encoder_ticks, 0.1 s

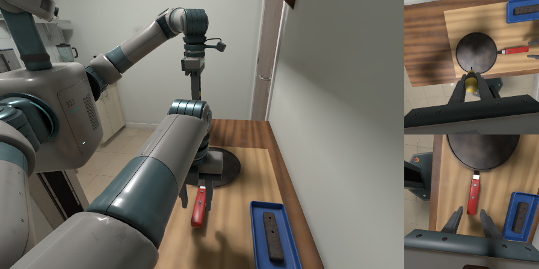R joints 90 60 -83 129 -85 91 -6, 473 -275 99, 2 8 -100, 97 -26 0, 52. L joints 122 20 -98 105 119 -86 67, 509 31 264, -1 1 -100, -24 -97 -1, 29. Torso joints 605. Base. Camera 455 -623 505, 9 87 -49, 99 -12 -2
3076,2731,1100,3511,1078,3080,1977,52,3431,2280,928,3238,3407,1066,2813,29,605,0,0,2048

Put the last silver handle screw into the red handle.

3032,2825,1129,3520,1093,2968,1890,52,3430,2187,931,3176,3415,1085,2833,0,604,0,0,2048
